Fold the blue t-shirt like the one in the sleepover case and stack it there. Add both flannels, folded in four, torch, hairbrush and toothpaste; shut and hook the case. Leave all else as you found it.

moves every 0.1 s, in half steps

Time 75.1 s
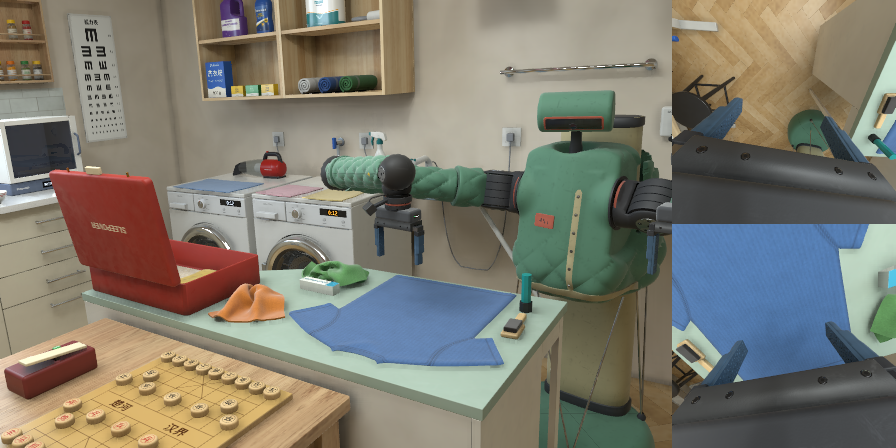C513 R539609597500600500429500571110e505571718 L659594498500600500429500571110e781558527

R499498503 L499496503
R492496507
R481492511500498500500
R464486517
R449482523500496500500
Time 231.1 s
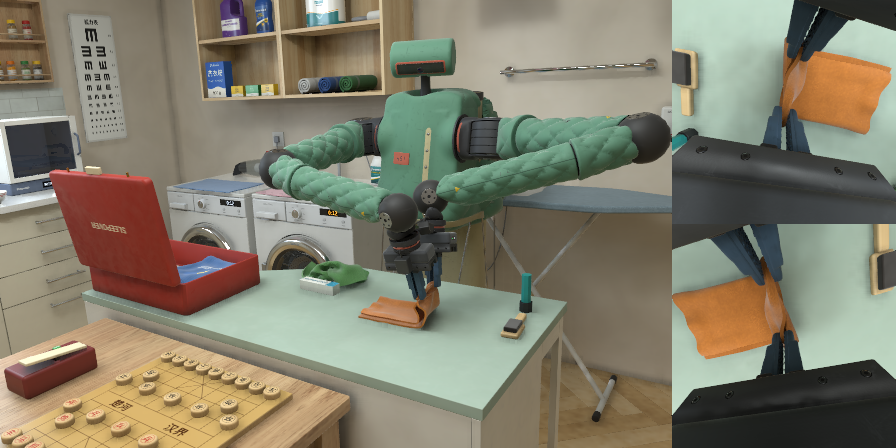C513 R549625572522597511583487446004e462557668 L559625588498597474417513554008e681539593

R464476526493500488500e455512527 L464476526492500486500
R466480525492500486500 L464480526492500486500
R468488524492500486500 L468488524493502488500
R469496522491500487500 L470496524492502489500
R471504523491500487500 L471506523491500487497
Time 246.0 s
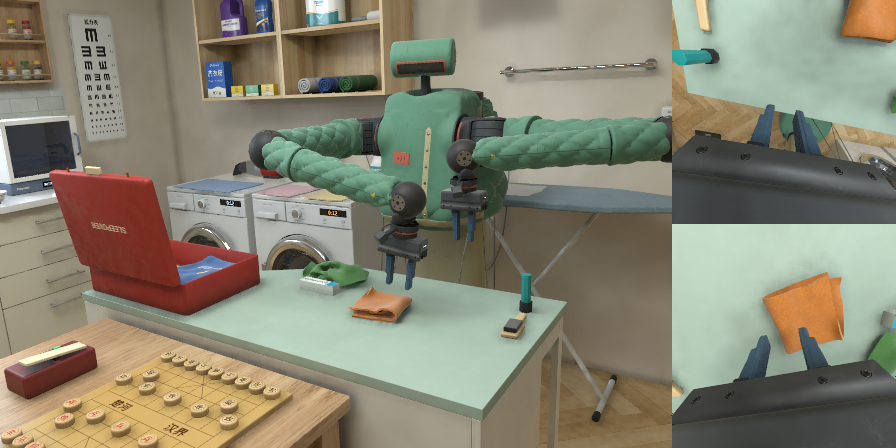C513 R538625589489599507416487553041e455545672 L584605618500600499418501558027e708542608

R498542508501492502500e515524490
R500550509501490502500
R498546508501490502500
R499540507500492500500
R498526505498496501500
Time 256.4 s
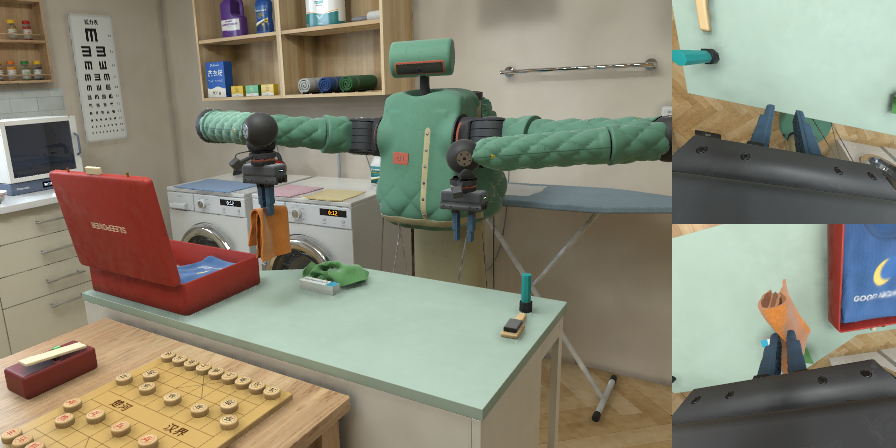C513 R454582621501600500416500554009e403530738 L584605618500600499418501558027e709543609

R399496537e480506552
R402496538e483508548
R402500538500502500500e483516548
R399498537e486514544
R401498536e488512541
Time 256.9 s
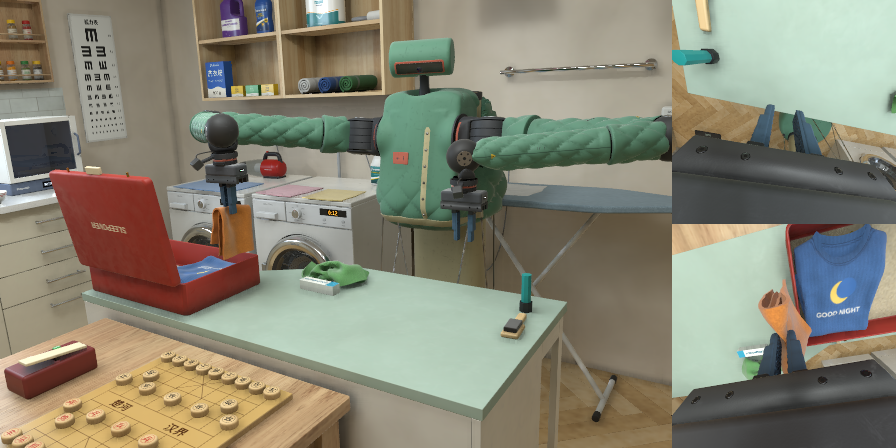C513 R428582631501600500417501555009e398531754 L584605618500600499418501558027e709543609

R399498537498502501500e489512542
R401498536e491512537
R402498538500502500500e493510529
R402498538e494512526
R402500538501502502500e495514523
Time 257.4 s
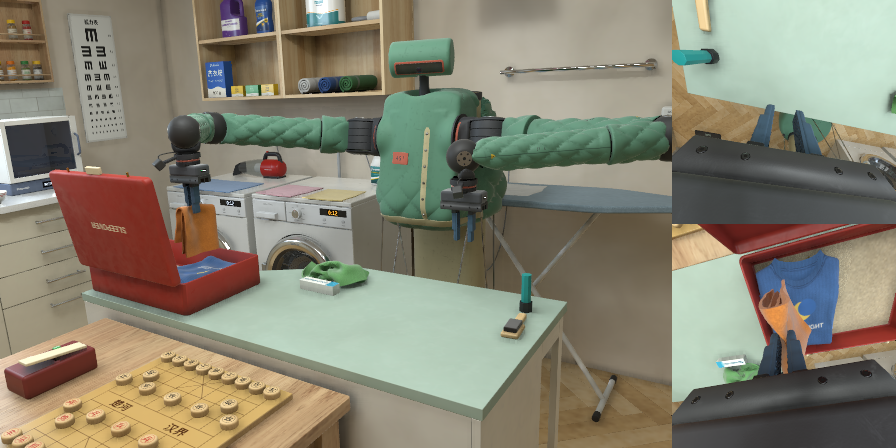C513 R401582640501600500417501556009e395533767 L584605618500600499418501558027e709543609

R402504538e495514521
R405508538e496512518
R403512539498502501500e497510520
R405512538
R413514536
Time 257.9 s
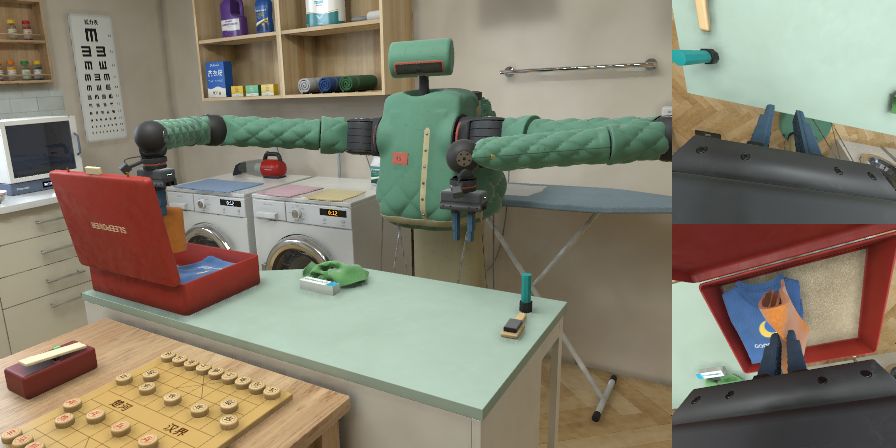C513 R375585650500600500418501557009e394536776 L584605618500600499418501558027e709543609

R429516532
R442514527
R451512522e500506496
R464506517
R475502513
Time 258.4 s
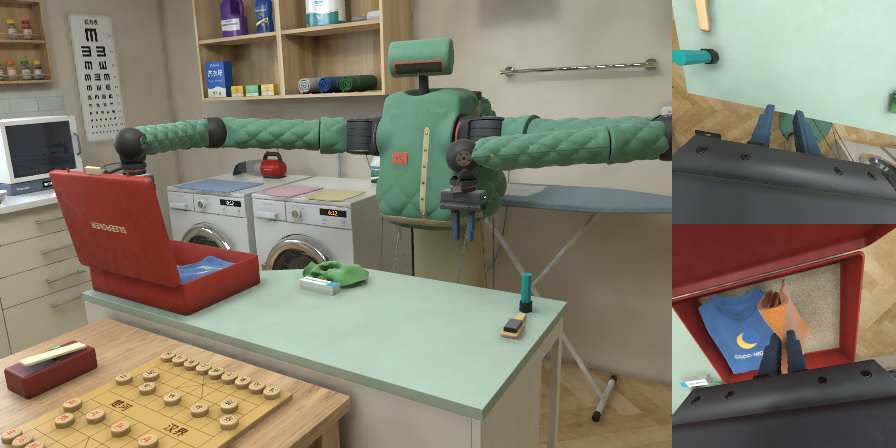C513 R360589656500600499418501557009e393538779 L583605618500600499418501558027e709543609

R489502508
hold
hold
hold
hold
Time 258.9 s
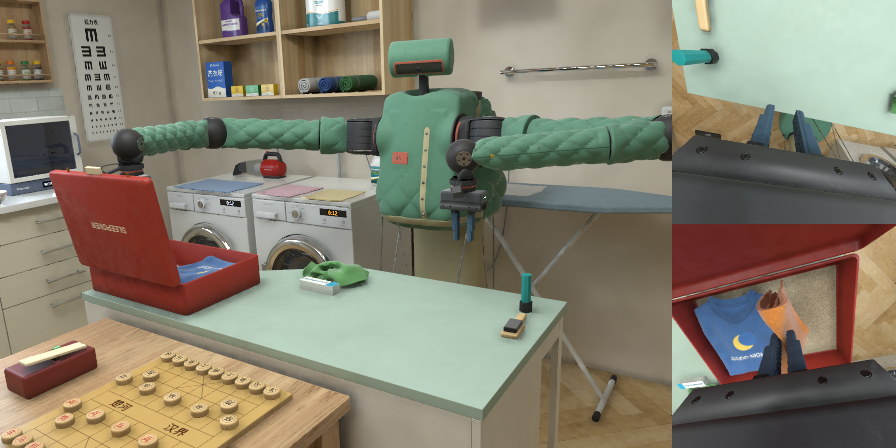C513 R358590657500600499418500557009e393538780 L583605618500600499418501558027e709543609

R503496501
R504496498
hold
R503496501
hold
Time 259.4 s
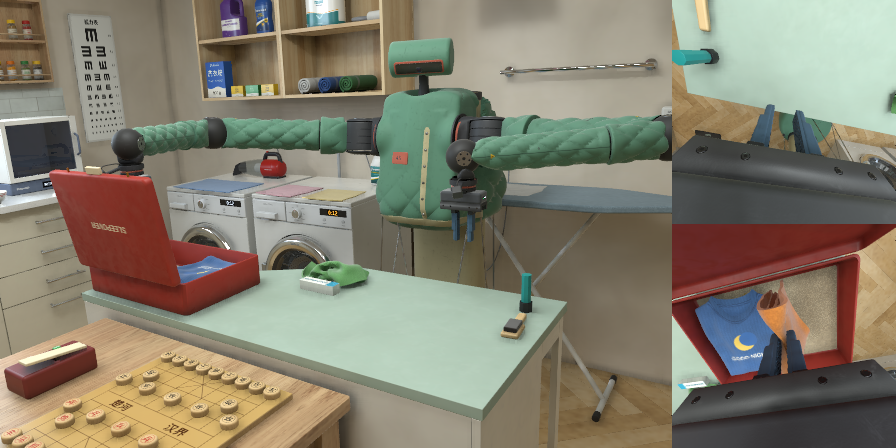C513 R359590656500600499418500557009e393538779 L583605618500600499418501558027e709543609

hold
hold
R493500508503502501500
R481506515504502503500
R471512523505502504500
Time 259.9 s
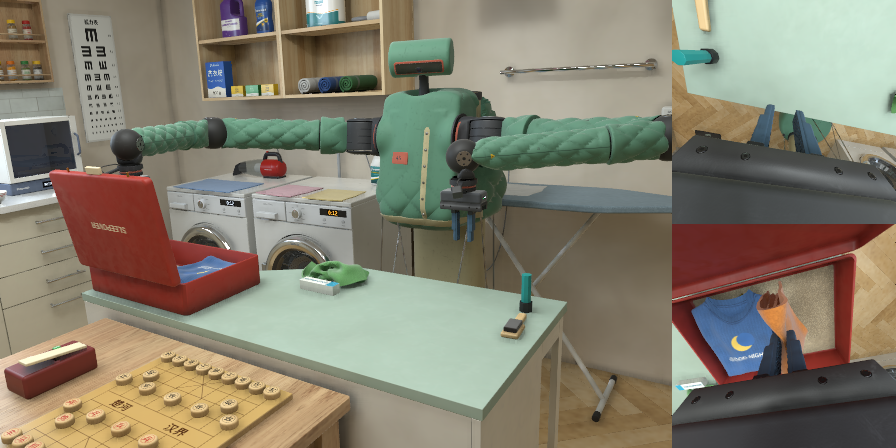C513 R357590658499600501418499557009e393538779 L584605618500600499418501558027e709543609

R463516527504502507500
R454520532505502509500
R449524537506500511500e500504496
R453526535508500511500
R456524533508500510500
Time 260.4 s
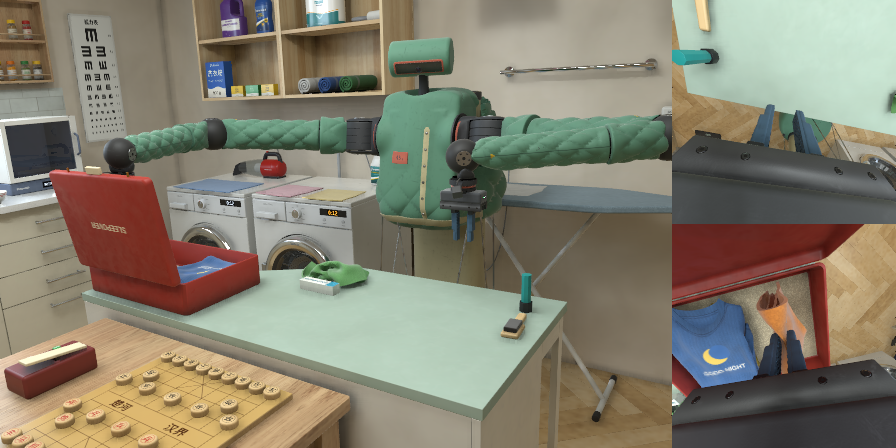C513 R345597665492599506419490557009e393539782 L583605618500600499418501558027e709542609

R464524526506500511500
R470524521506502511500
R481524515505500509500
R488526511507500508500
R495524507505500509500
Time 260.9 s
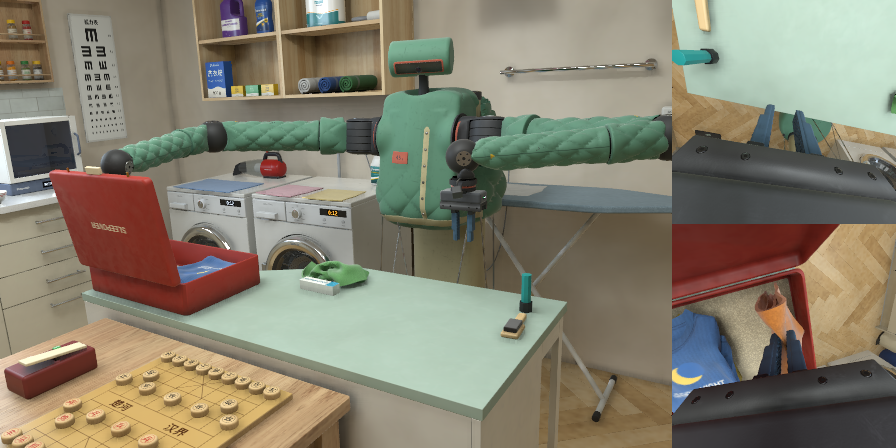C513 R338604670485598511420481557009e393542782 L583605618500600499418501558027e709542609

R503522501504500507500
R508524498504500507500
R511524494506500506500e503502471
R512524493506500506500
R514522492503500505500
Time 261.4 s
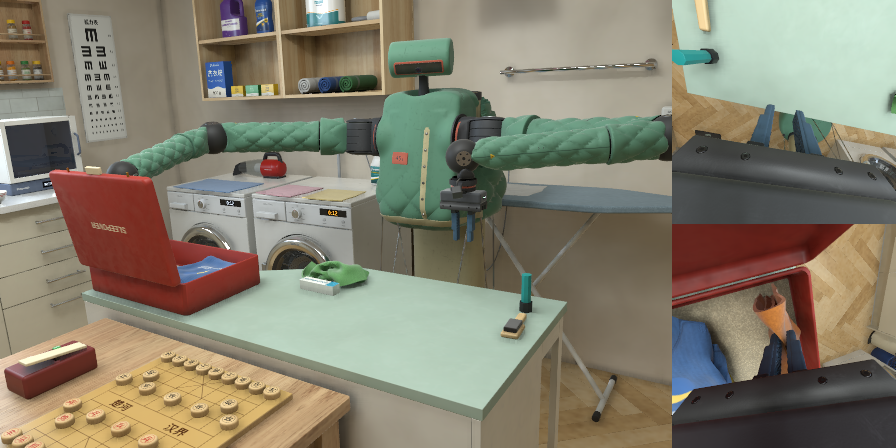C513 R339612669479597515421474556009e393543780 L583605618500600499418501558027e709543609

R518524490503500505500
R519526489503500505500
R525528487503500505500
R528528485503500505500
R527524483504500507500
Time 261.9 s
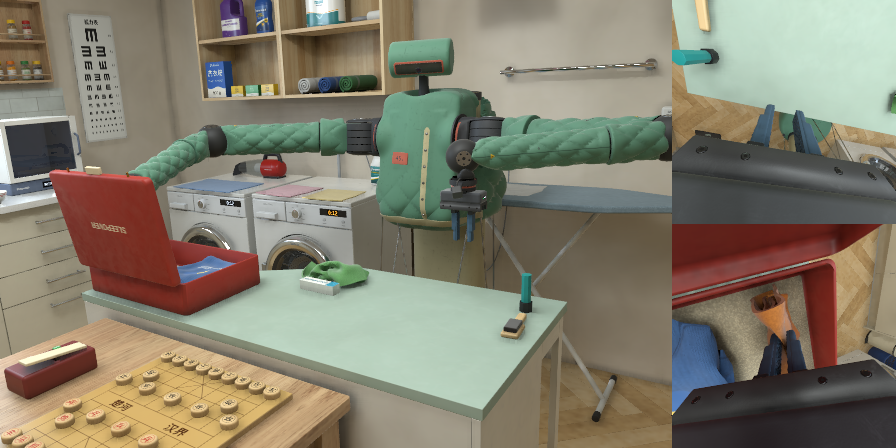C513 R344619666475595518422470555009e393545777 L583605618500600499418501558027e709543609

R531526481
R532526480504500503500
R531526481
R529524482501500502500e504512461
R528522485e504508470
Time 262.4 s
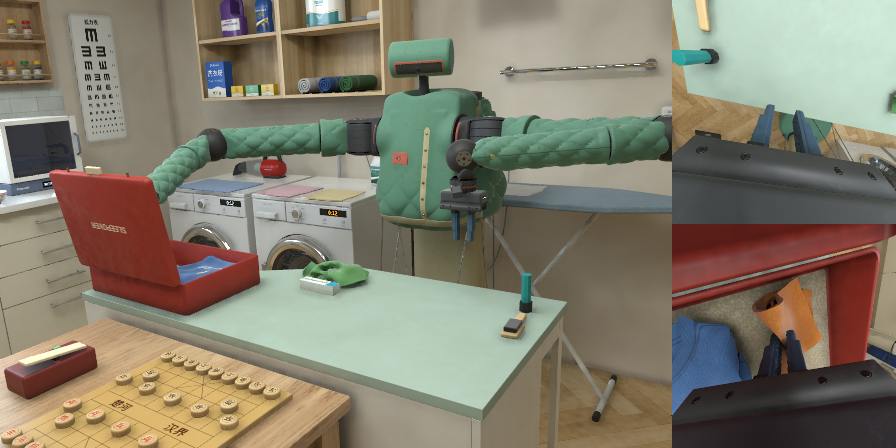C513 R352627660473594520423466554009e393548771 L583605618500600499418501558027e709543609

R528520485
R525520484499500498500
R522516486498500496500
R519514489
R514510492497500499500
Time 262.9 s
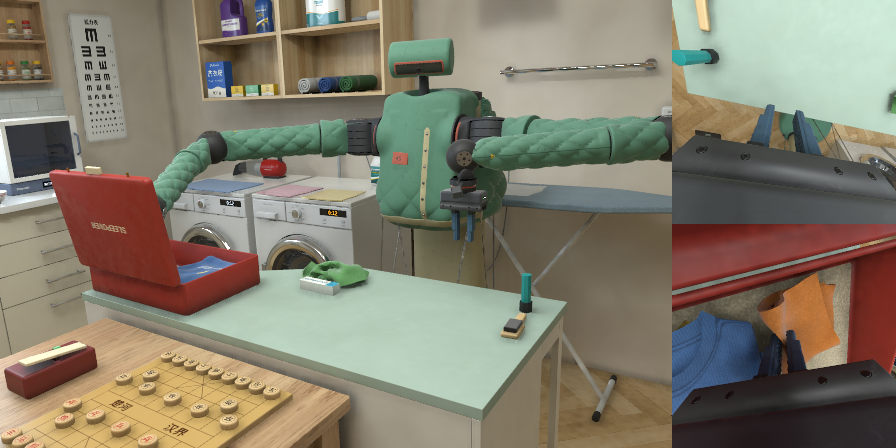C513 R358632656474595519423468554009e394550768 L584605618500600499418501558027e709543609

R511504494497500499500
R506500499499500498500
hold
hold
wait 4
R499498503
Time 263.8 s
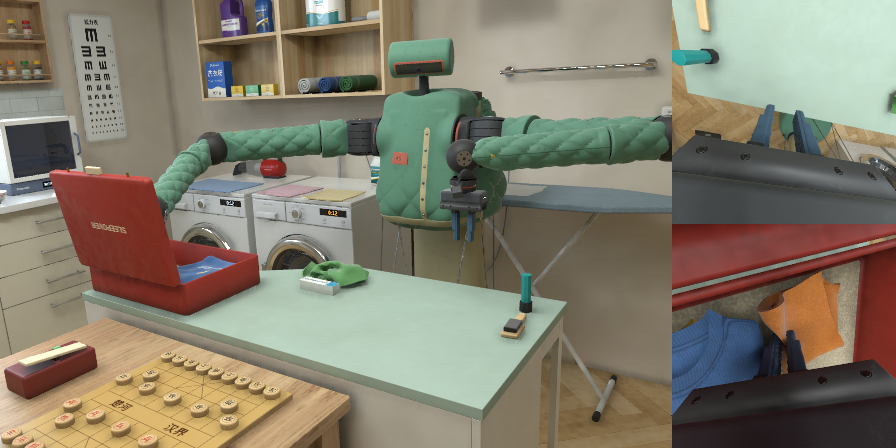C513 R359634655475595518422469555009e394551767 L584605618500600499418501558027e709543609

hold
hold
hold
R504502503
R506508503498500501500
R505508504
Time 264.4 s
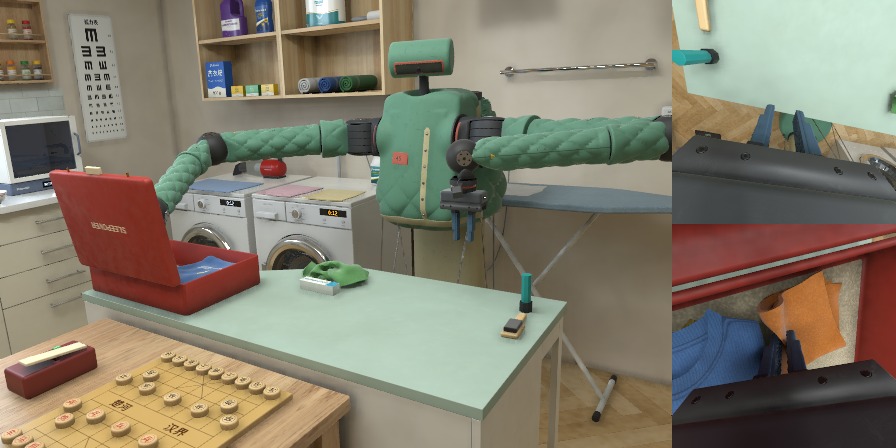C513 R359635655475595518422469555009e394551768 L584605618500600499418501558027e709543609

hold
hold
hold
R501498502500500500516
hold
hold
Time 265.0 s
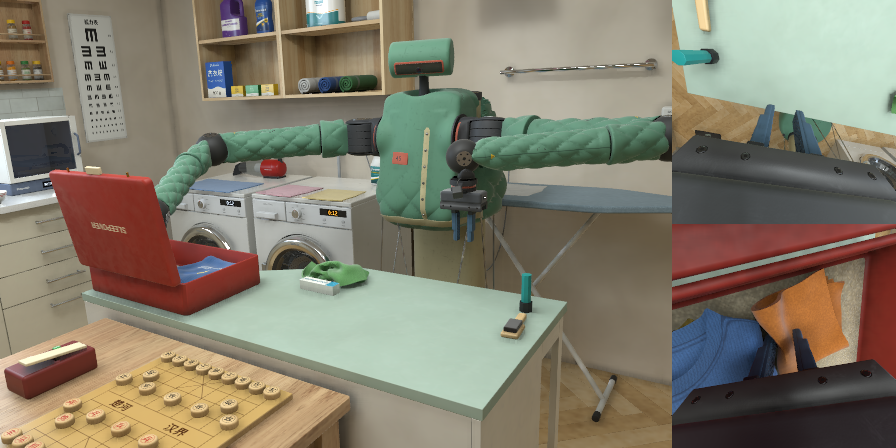C513 R360635656475595518422469555025e394552768 L584605618500600499418501558027e709543609

hold
R501496502
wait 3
R503488501
R504476500
R508464498499498498500e501488486
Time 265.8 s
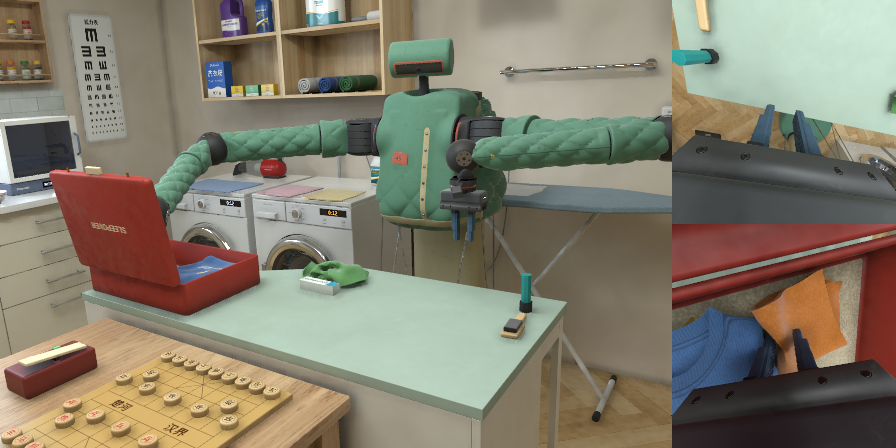C513 R360633655475595518422469555025e394551768 L583605618500600499418501558027e709543609

R510454497e502484487
R511438499498500496500e502480495
R511432503497500495500e501480502
R507426505493500492500
R508426510492500490500
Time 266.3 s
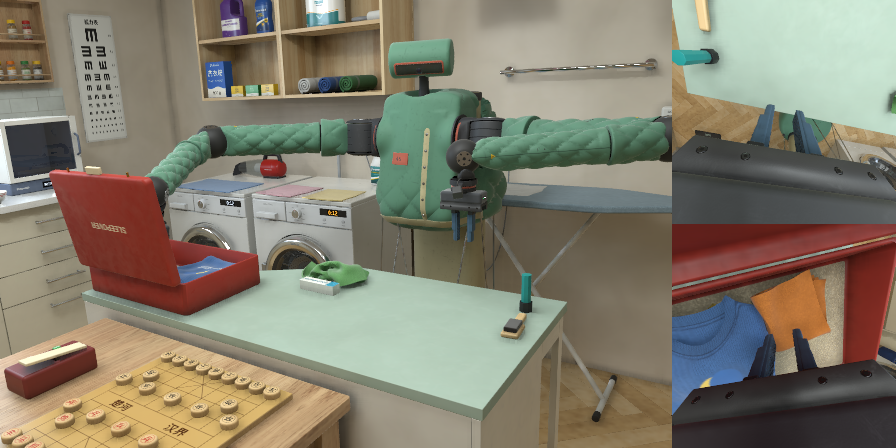C513 R362619655478596515421474555025e393545771 L584605618500600499418501558027e709543609

R509426516492500490500
R512432521494500489500
R514434526493500488500e499484523
R515436528493500488500e500482530
R515442531492500490500
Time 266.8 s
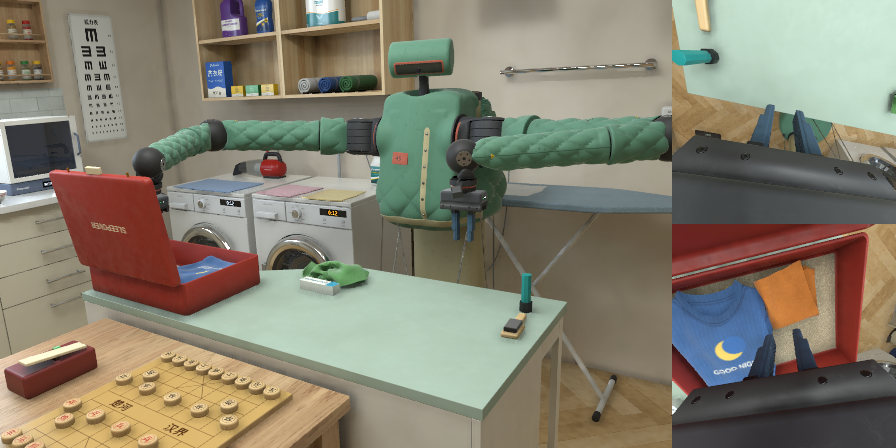C513 R365601660488599508419485556025e393540781 L583605618500600499418501558027e709543609

R515456528495500491500
R510466522496500493500
R508476514497500495500
R505486509
hold
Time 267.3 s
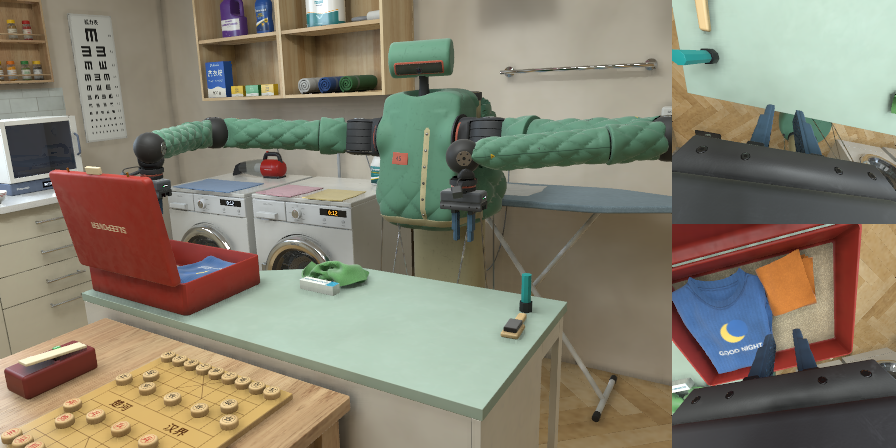C513 R368593665493600505418491557025e393539788 L584605618500600499418501558027e709543609

hold
hold
R514496501499500498510
R530496502
R549494503499500498500
R565492503498500496500
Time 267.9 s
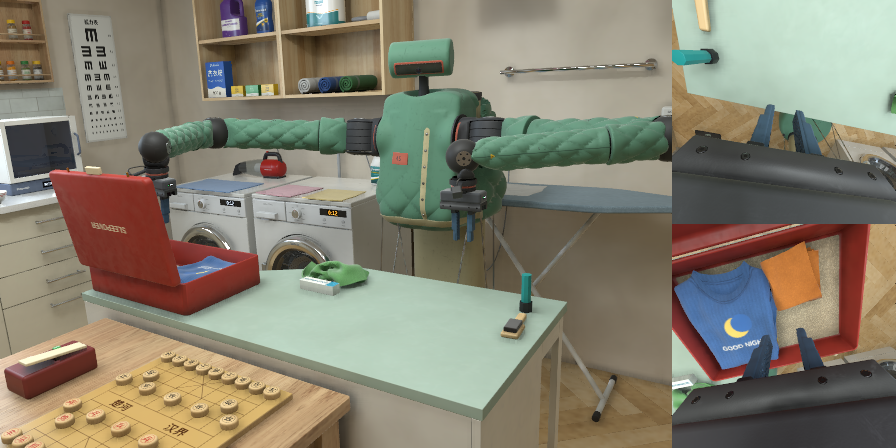C513 R373593665494600504418493557035e393539789 L583605618500600499418501558027e709543609

R583492502495502496500e500498500
R598492504495502496500
R602490503497500495500
R602492503497500495500
R603494501497500495500e500500487
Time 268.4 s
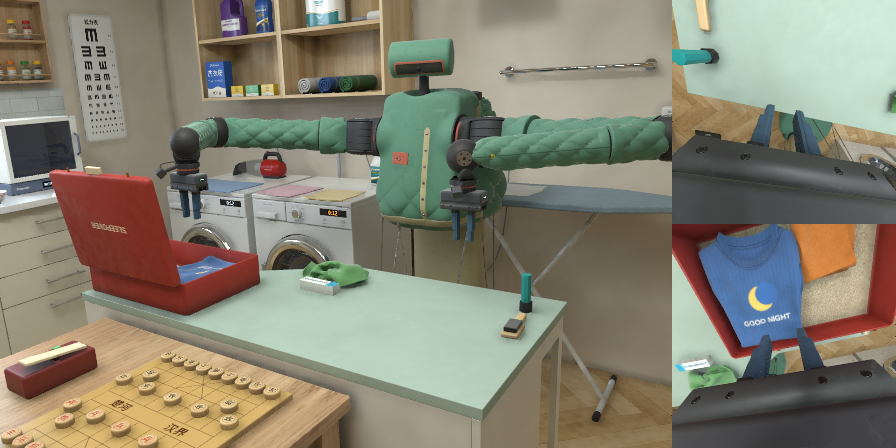C513 R398591665497600501418497557035e393539791 L584605618500600499418501558027e709543609

R603498501497500495500e500496479
R603500496
R602506494
R600508491
R599510489e501498452
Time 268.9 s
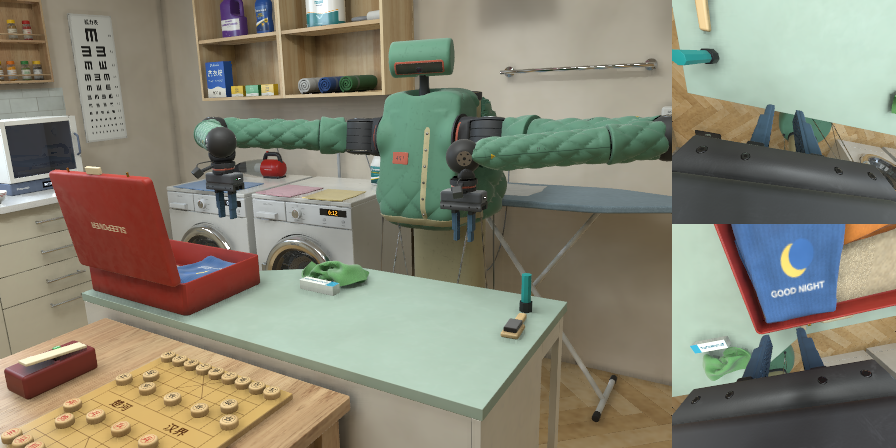C513 R424593664499600500418499558035e393539786 L584605618500600499418501558027e709543609

R601510488e501500447
R599510489e502502444
R602512490e503500439
R597512490499500498500e507500434
R586508491
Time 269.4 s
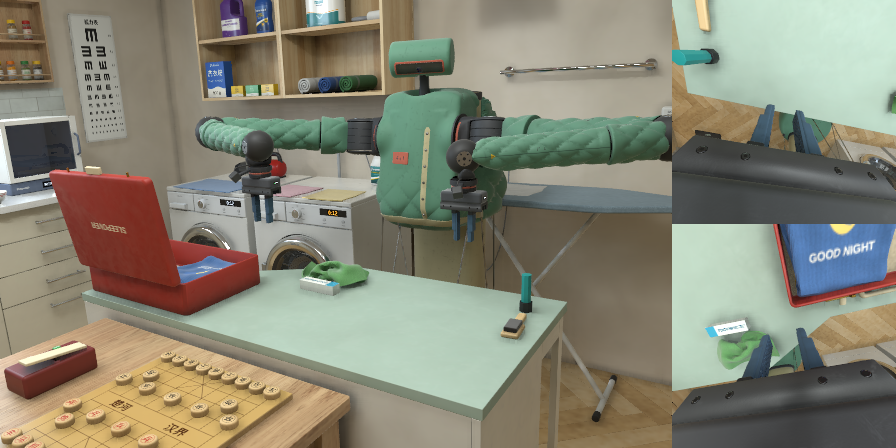C513 R450596660499600500418499558035e394537773 L584605618500600499418501558027e709543609

R570506494
R553504496
R536504499
R519502501
hold
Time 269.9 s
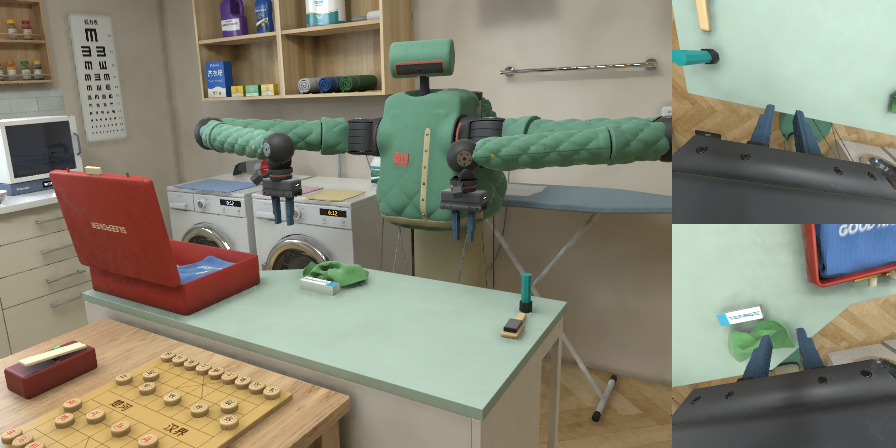C513 R463598659500600500418500558035e395538765 L584605618500600499418501558027e709543609

hold
R499496503
hold
R503502505500500500504
R507508512
R514516522
R519524531
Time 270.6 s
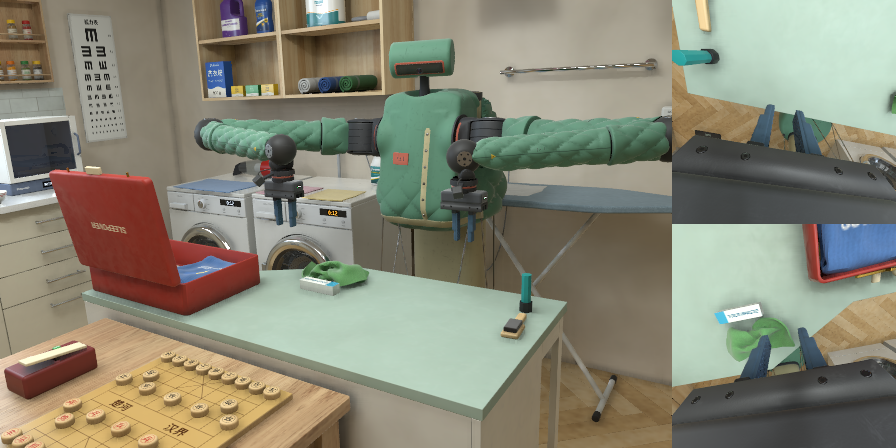C513 R465600661500600500418500558039e395539766 L584605617500600499418501558027e709543609

R526534538e498512505
R531542544
R539546550
R537548551
R536544549
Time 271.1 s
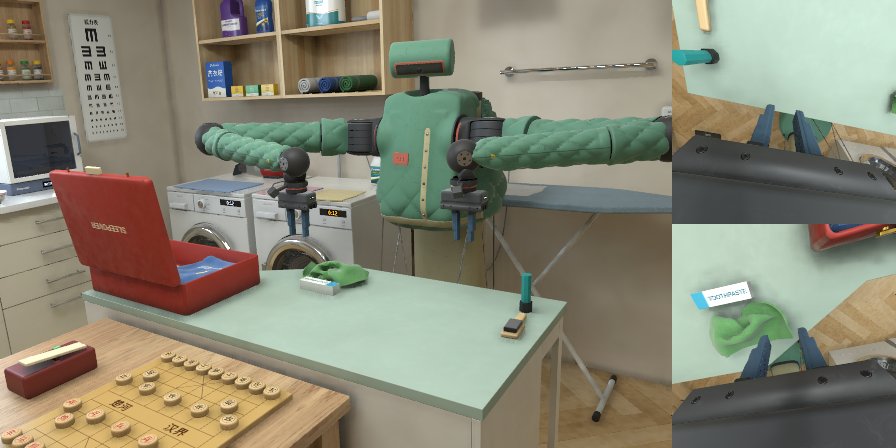C513 R473611672500600500418500558039e394544769 L584605618500600499418501558027e709543609

R529538541
R523528533502500499500
R517522527
R510512518
R505504509
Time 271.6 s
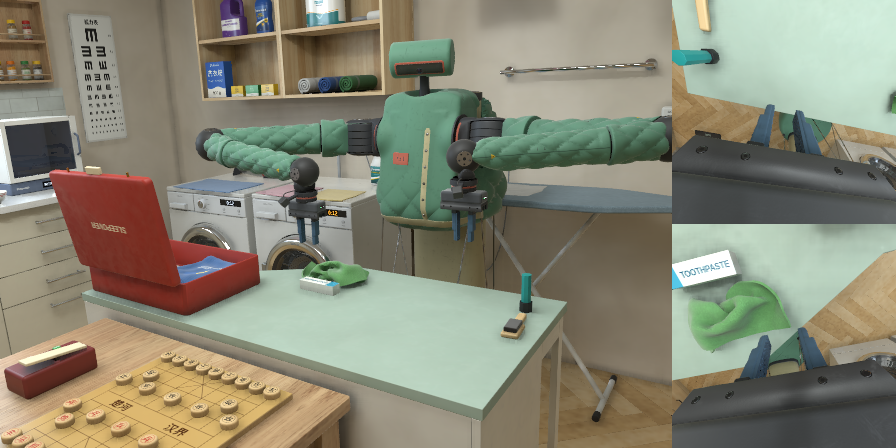C513 R479619679500600501418500558039e393548770 L584605618500600499418501558027e709543609

hold
hold
hold
R499498503
hold
R497500504
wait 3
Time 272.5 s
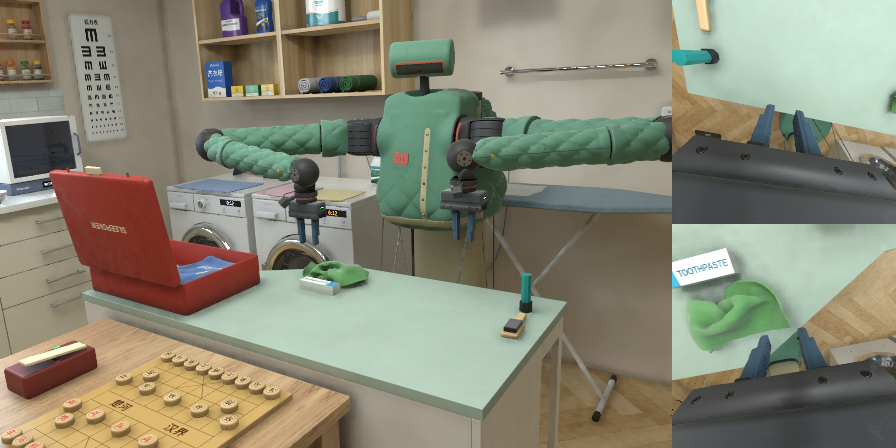C513 R479619679500600501418500558039e393548770 L584605618500600499418501558027e709543609

R499500503497498495500
R498504501493496492500
R495508503491496487500e498512533
R495510503488494482500e499518544
R495514503486492478500e497526557
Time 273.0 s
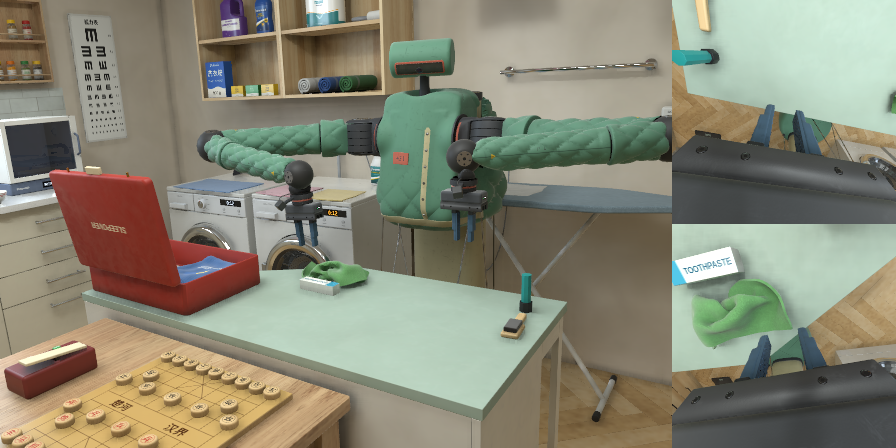C513 R478621679507600496417508555039e393551778 L584605617500600499418501558027e709543609

R493518504484492475500e499530564
R492518502482492471500e500528571
R494516501483490468500
R495516503484490470500
R495518503483490473500
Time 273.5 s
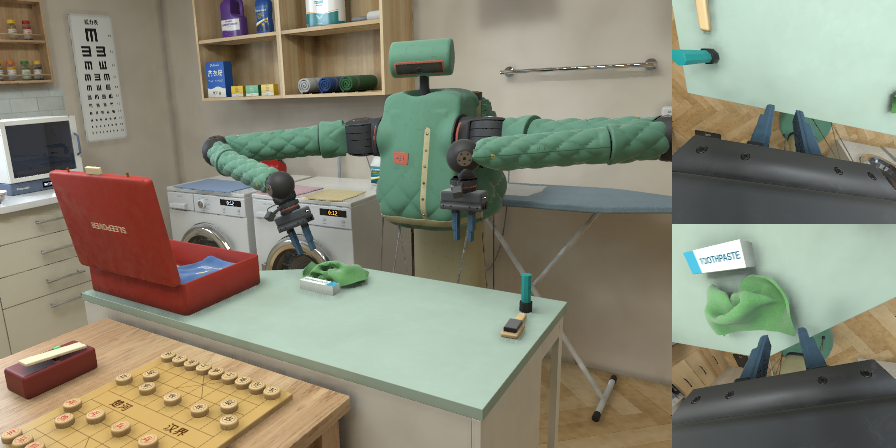C513 R477626679532593484418536545039e393558796 L584605618500600499418501558027e709543609

R504528498484492475500
R513536495486494478500
R521534493491496484500
R520528491495498491500
R517520493497498495500
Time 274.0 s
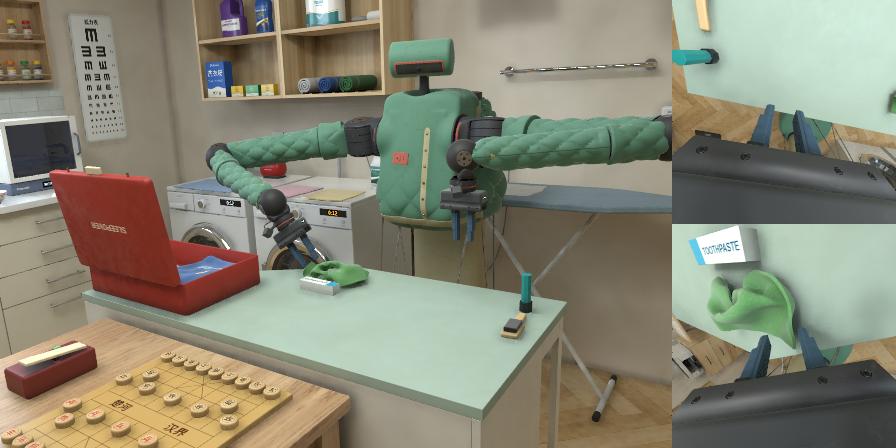C513 R479634678550583476425556535039e394565800 L584605618500600499418501558027e709543609

R512514498
R505506502499500498500
hold
hold
R501498502
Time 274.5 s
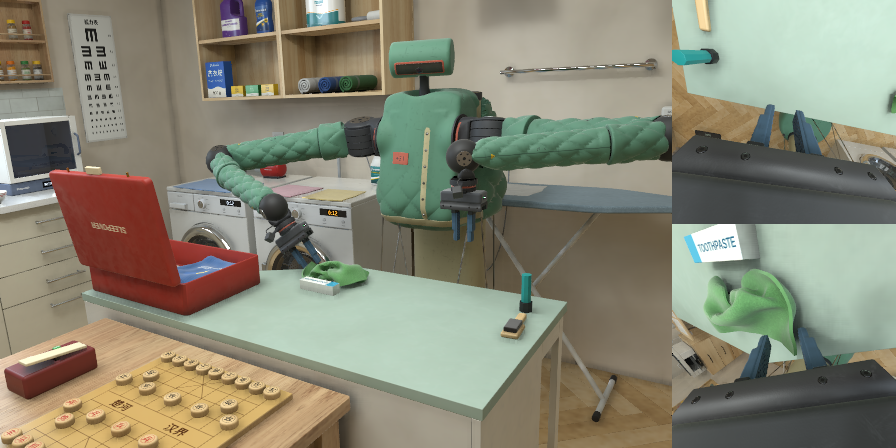C513 R481637677552582476426558534039e394566800 L584605618500600499418501558027e709543609

hold
hold
hold
R503496501
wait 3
R501498502500500500492
hold
hold
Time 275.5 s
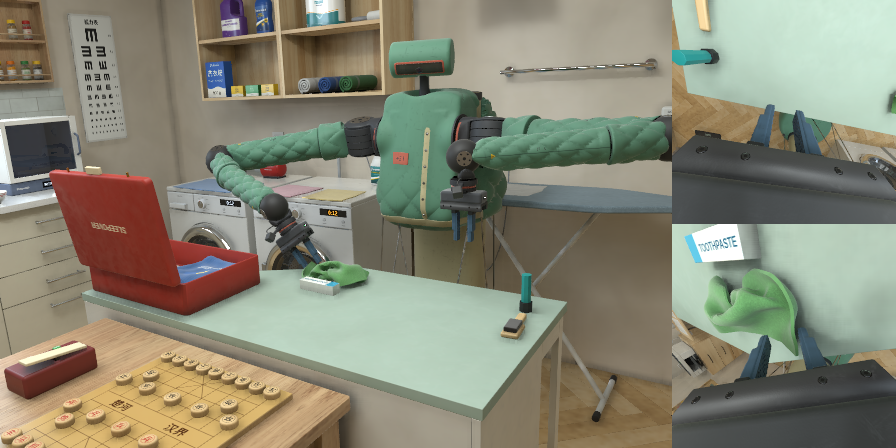C513 R481637677552582476426558534032e394567799 L584605618500600499418501558027e709543609

R499498503500500500492
hold
R501498502500500500492
hold
R501498502500500500493
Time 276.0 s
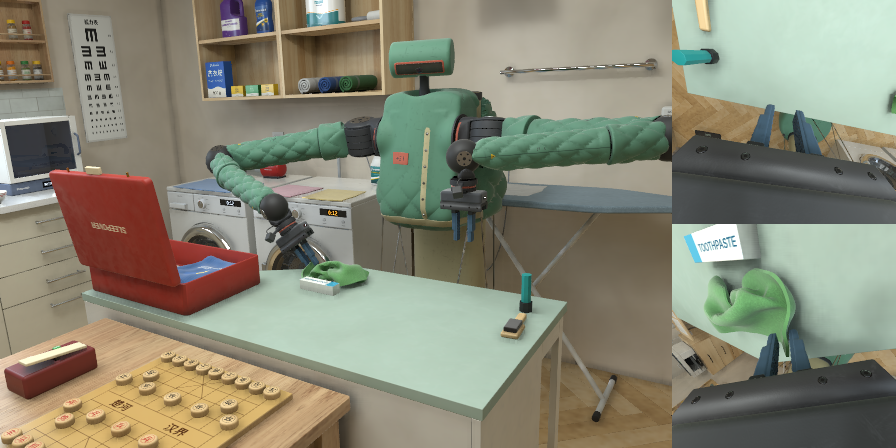C513 R481637677552582476426558534016e394567799 L584605618500600499418501558027e709543609

hold
R501498502498500501497
hold
R499498503500500500497
hold
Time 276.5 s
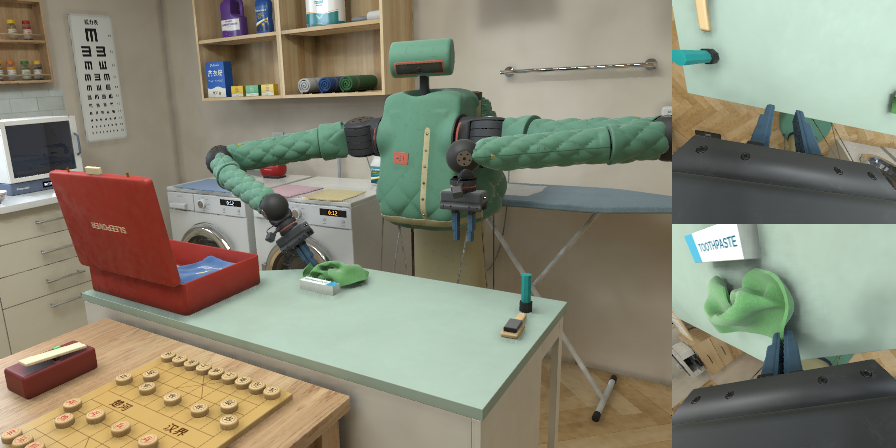C513 R481637677552582476426557534003e394567799 L584605618500600499418501558027e709543609

hold
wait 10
R503490501501498502500 L499494503501502502522
R504482500500498504500 L497492504499506503500
R506472499501496506500e496482477 L493490504497510504500
R506466499502494508500 L490488503497512504500
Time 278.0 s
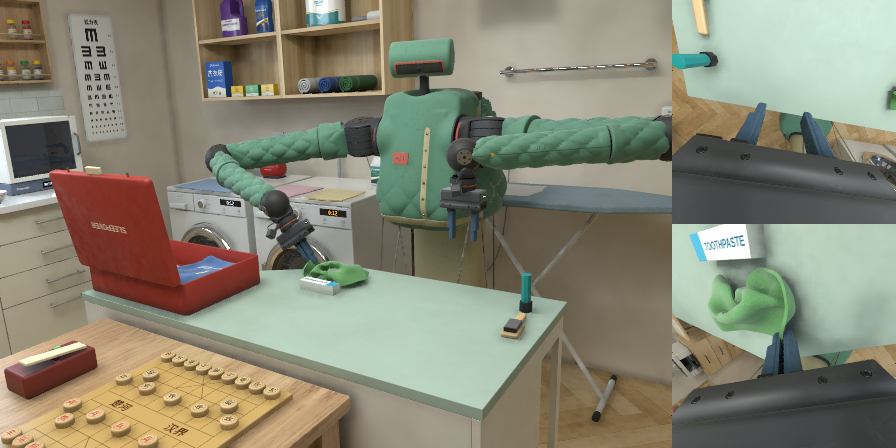C513 R482634677550583477424555533003e394565797 L583604618499600498421500561049e709543609

R508456498504492511500 L489486504497516506500
R511450499506490515500 L487484505495518507500
R511438496507488517500 L484480504495522507500
R513432495507488517500 L481476503496526509500
R513430495506486519500 L480476504494528510500
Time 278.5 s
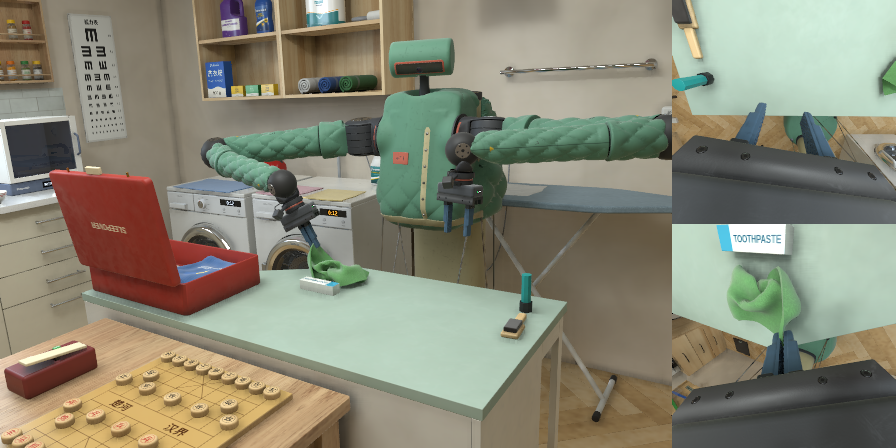C513 R484620675541590485415543528003e393557788 L579600618492600496433497574049e709542609

R515430494506482519500e498452435 L481476506494526510500
R517428493503478519500 L479476507494526510500e493490495
R519432492502474517500 L479476507494526510500
R518438490500472516500 L479476507494526510500
R518442490500472516500 L480476509494528510500
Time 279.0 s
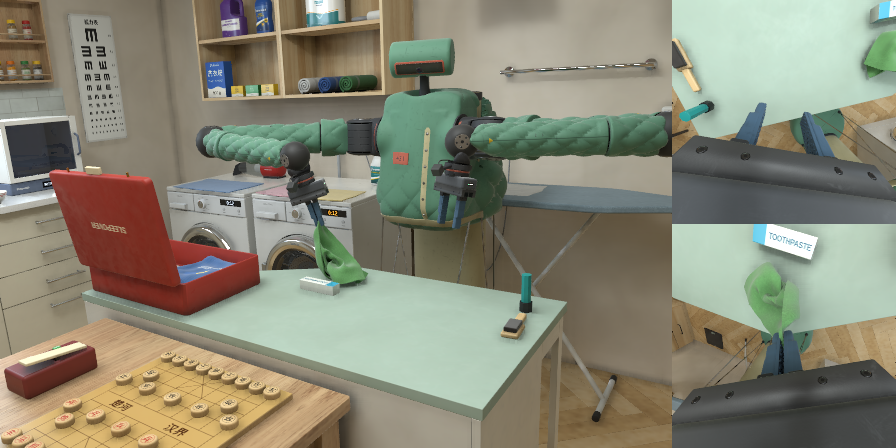C513 R489603673527596495405528510003e393545772 L573594619481598494453497588049e709540609

R517444489500472516500 L481476508494528510500
R517442489499470514500 L479474507495528512500
R517442489499470514500 L479476507496526509500
R517444489497470515500 L479476507494526510500
R518442490497470515500e519456444 L477476508494526510500
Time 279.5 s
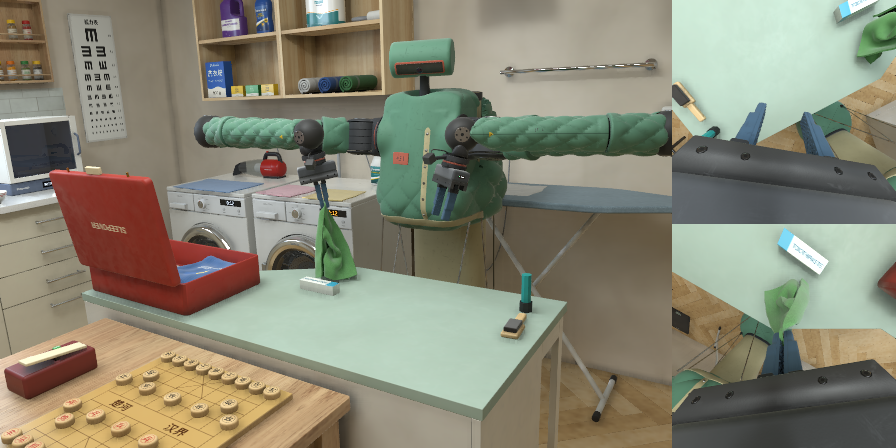C513 R493590669516599499402516487003e396535759 L569589620473596495474497597049e709540609

R518442490499470514500e518454449 L479478507497526511500
R517442489500470516500 L476478506498526513500
R514446488501472515500 L475480505500526512500
R509446488504472516500 L472482504500526513500
R505448488508474514500 L470484503502526512500
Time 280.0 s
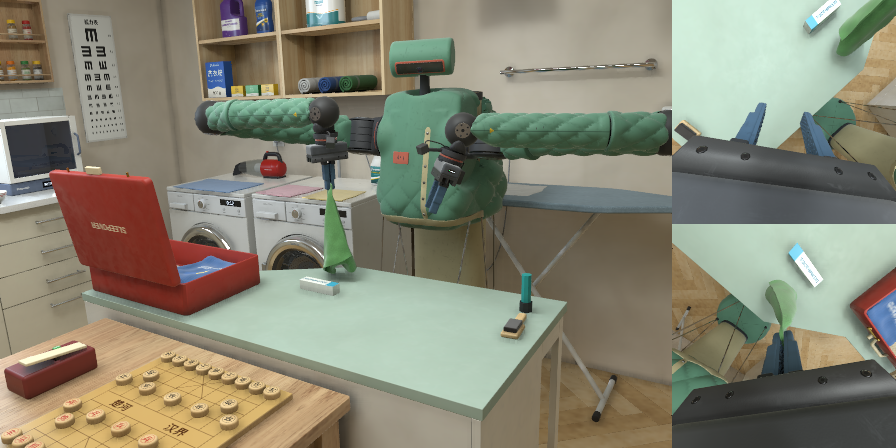C513 R497574665501600502409501459003e401522746 L562584621461592502501498600049e708540609

R501450490512474514500 L471484502503526514500
R497454490515476515500 L471484502503526514500
R496456489516476516500e531456453 L472484504503526514500
R496456489519478517500e536438457 L472484504502526512500
R494454489519478517500e542424464 L471484502502524512500
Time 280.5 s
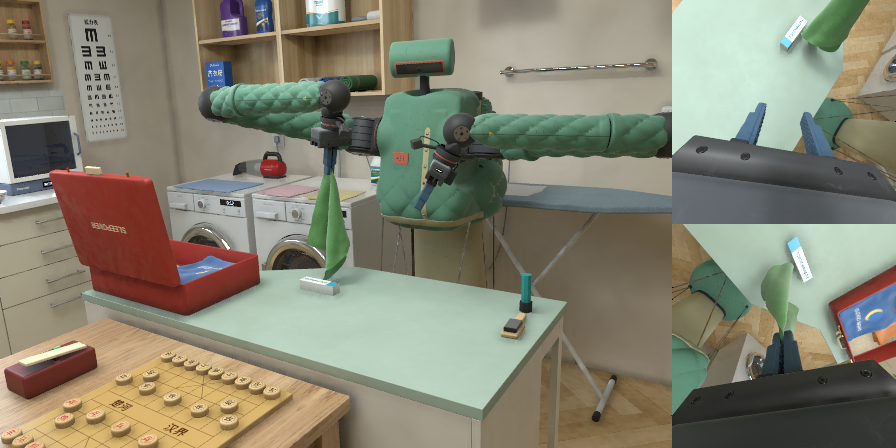C513 R497562662485598515420497440003e409510735 L554581621452587515525497597049e706541607

R494454489518478515500e544418472 L472484504503524514500
R493454488518476515500e549416473 L471482505503526514500
R493456488518476515500e550420475 L472484504502526512500
R494460489515480515500e550426479 L476486502504522511500
R493462492514482513500e550430484 L479486503503520510500
